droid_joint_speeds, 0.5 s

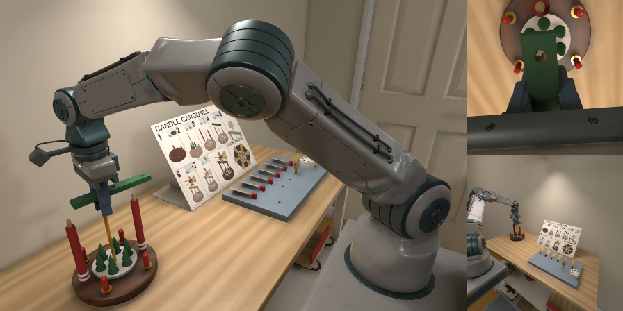R joints -56 48 -51 77 37 72 104, 595 268 192, 1 -1 -100, 98 -19 1, 23. Torso joints 544. Base. Camera 58 556 544, 51 -76 -40, -83 -56 -1

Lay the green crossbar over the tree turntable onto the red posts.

[0.02, 0.04, 0.03, -0.17, 0.02, 0.09, 0.10, 1.00, 0.001, 0.000, 0.000, 0.000]
